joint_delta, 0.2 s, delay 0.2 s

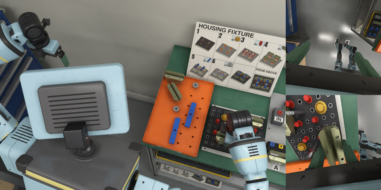R joints 126 85 -87 114 95 -99 -64, 406 -458 117, 0 1 -100, -100 -5 0, 41. L joints 8 134 51 99 135 -101 41, 414 293 361, 0 0 -100, 0 -100 0, 110. Torso joints 384. Base. Camera -37 -343 1294, 40 22 -89, 35 -93 -8

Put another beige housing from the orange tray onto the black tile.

R473507514359466504353460 B500500500
